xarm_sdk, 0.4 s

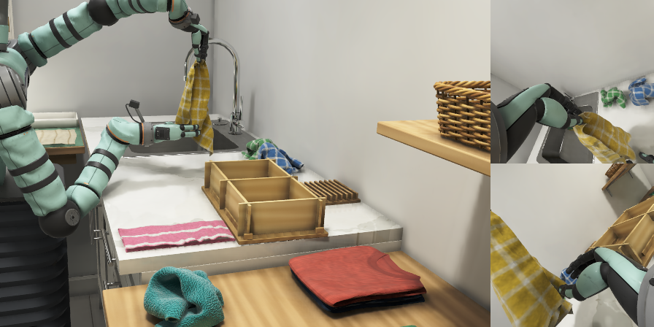R 523 -38 137, 82 57 -4, 57 -82 0, 22, tips 12 22 105, 18 57 105, 3 57 106. L 556 -12 325, 13 11 -98, -76 -63 -17, 0, tips 12 -32 105, 18 -44 106, 4 -43 106. Base. Camera 166 -1451 443, 33 90 -27, 94 -34 3
right.set_servo_cartesian([523.4, -38.2, 136.8, 179.3, -87.9, 35.4])
right.set_gripper_position(235)
right.move_thumb(12.4, 21.8, 104.8)
right.move_index(17.7, 56.6, 105.1)
right.move_middle(3.5, 56.8, 105.6)
left.set_servo_cartesian([555.9, -12.2, 325.4, -170.0, 0.3, -50.4])
left.set_gripper_position(0)
left.move_thumb(12.1, -32.3, 105.3)
left.move_index(17.7, -44.2, 106.1)
left.move_middle(3.7, -43.3, 105.8)
base.move(0.0, 0.0, 0.0)

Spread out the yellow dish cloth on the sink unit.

right.set_servo_cartesian([520.8, -39.4, 136.2, 180.4, -87.8, 34.3])
right.set_gripper_position(238)
right.move_thumb(12.5, 21.8, 104.9)
right.move_index(17.7, 56.8, 105.1)
right.move_middle(3.5, 56.9, 105.6)
left.set_servo_cartesian([552.6, -13.8, 325.8, -170.0, 0.2, -50.5])
left.move_thumb(14.0, -46.1, 100.8)
left.move_index(16.8, -35.8, 103.1)
left.move_middle(3.9, -39.3, 103.8)
base.move(-0.4, -0.3, 0.0)
